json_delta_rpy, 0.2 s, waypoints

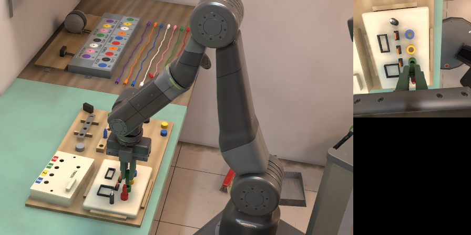R 401 94 89, 0 0 -100, -86 -50 0, 10. Base. Camera -423 990 1107, 50 -66 -56, -76 -64 8

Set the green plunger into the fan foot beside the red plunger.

{"arm": {"position": {"x": -1.5, "y": -1.3, "z": -18.0}, "rotation": {"roll": 0.0, "pitch": -0.1, "yaw": 0.4}, "grip": 0.00}, "base": {"forward": -0.2, "left": 0.4, "turn_left": 0.0}}
